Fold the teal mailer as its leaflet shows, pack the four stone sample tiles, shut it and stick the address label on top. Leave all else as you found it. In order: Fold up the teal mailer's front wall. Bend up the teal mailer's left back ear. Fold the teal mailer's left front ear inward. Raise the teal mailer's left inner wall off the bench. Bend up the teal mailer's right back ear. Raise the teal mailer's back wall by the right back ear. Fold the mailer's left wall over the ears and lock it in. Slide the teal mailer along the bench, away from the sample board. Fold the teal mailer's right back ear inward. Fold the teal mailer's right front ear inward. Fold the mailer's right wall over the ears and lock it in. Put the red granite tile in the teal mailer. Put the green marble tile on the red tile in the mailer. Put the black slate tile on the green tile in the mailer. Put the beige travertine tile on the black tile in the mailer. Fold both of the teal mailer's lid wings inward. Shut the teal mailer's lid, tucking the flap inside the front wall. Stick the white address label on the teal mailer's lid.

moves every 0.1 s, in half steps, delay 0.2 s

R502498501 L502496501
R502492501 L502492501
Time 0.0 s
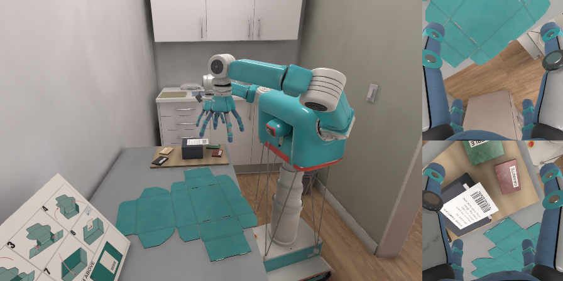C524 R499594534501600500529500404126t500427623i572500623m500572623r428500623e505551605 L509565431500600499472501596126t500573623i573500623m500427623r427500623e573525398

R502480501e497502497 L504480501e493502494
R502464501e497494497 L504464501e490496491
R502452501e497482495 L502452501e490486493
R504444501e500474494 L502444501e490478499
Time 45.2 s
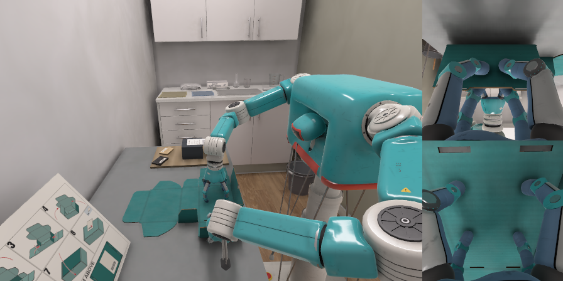C524 R503637437500600500573500431086t500451623i551500623m500550623r452500623e530571503 L505623380498579561431543442026t500520623i516500623m500480623r480500623e560557306

L497464534486500500500i502500501
Ri489500500 L499464538488500500500i502500500
L499470542486500498500
Rr500500501 L499476546484500498500
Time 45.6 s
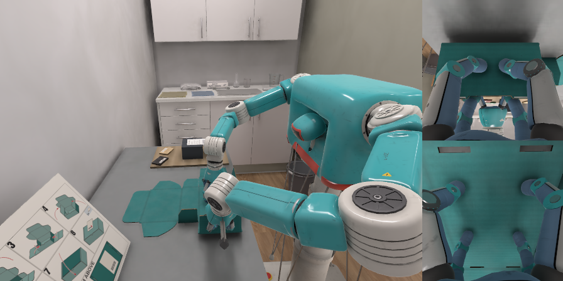C524 R503637437500600500573500431086t500451623i551500623m500550623r452500623e530571503 L505618386498587549431534436026t500520623i519500624m500480623r480500623e554552310

Ri489500500 L497482548482500498500
Rm500501500r499500500 L499484550482498498500
Ri488500501 L501484550482498498500t500504500i503500500m500496499r497500499
R502524500m500500501 L501470534484500498500t500515500i513500500m500487499r488500499
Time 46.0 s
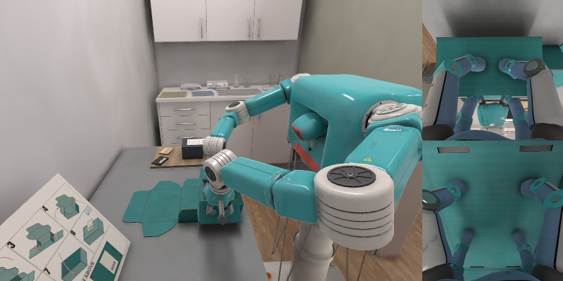C524 R503637437500600499573499431086t500451623i550500623m500550623r452500623e530571503 L504613395499593537431526432027t500520623i522500623m500479624r478500624e545548318

Rt500504500i489500501m500496501r504500501 L502454516486500498500t500525499i524500500m500476498r478500498
Rt500512500i485500500m500488500r513500500 L500444510492498500500t500526500i534500498m500471499r473500499
R502518500i487500500 L500450518496498500500t500517500i531500496m500481500r481500500
R502498502t500512500m500488500 L498474526496500500500i523500495r490500500
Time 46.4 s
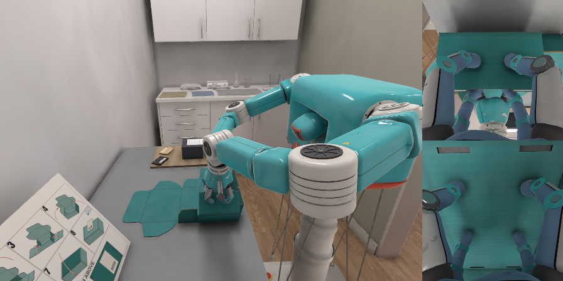C524 R503637437501600500573499431084t500453623i550500623m500550623r452500623e530571503 L505606400499597525431518430060t500537623i537500623m500464623r465500623e540542325

R498476506t500512500i488500501m500488500r512500500 L496500530494500500500i502500500r497500500e482492530
R490468516498500502500t500512500i488500500m500488500r512500500 L498514530494500500500t500501500i492500502
R486474522494500500500t500513500i488500500m500488500r512500500 L502518532494500500500i489500503
R482488530494500500500t500506500i488500500m500488500r511500500 L504520532494500500500
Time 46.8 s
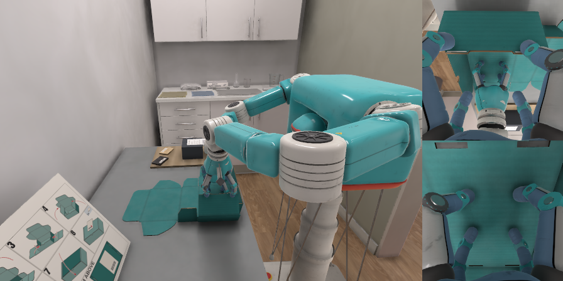C524 R503634438500600500572500431057t500467623i537500623m500538623r465500623e530569505 L504602406499598521432515429086t500550623i559500620m500451623r451500623e537540331

R476494532494500500500t500506500i490500500m500489500r505500500 L499520534494500500500t500499500i496500501
R475498534494500500500i495500500m500495500r505500500 L500520532494500500500t500498500i495500501m500505500r505500500
R477498534494500500500t500501500i499500500m500499500r501500500 L502520530494500500500t500494500i489500500m500511500r511500500
R477498534494500500500t500510496i487500495m500487495r514500495 L502522526494500500500t500493500i487500500m500512500r512500500
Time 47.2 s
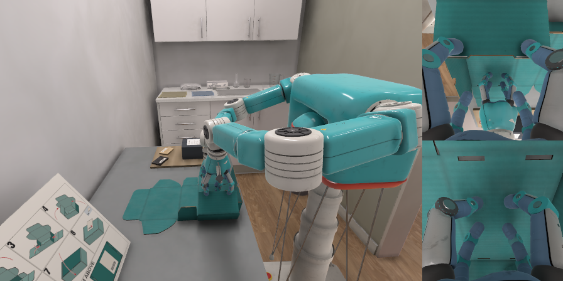C524 R498632444500600495572496431034t500477623i525500623m500525623r476500623e530569512 L504607413499599516432512428086t500550623i551500623m500450623r451500623e533542339

R477498534494500500500t500500499i498500500m500498500r501500500 L500526522494500500500t500493500m500508500r508500500
R477498534494500500500 L500528516494500500500t500504500i505500500m500492500r492500500
R477498534494498500500t500495502 L502530512494500500500i509500500
R477498534494498502500t500498501 L502534508494500500500i510500500
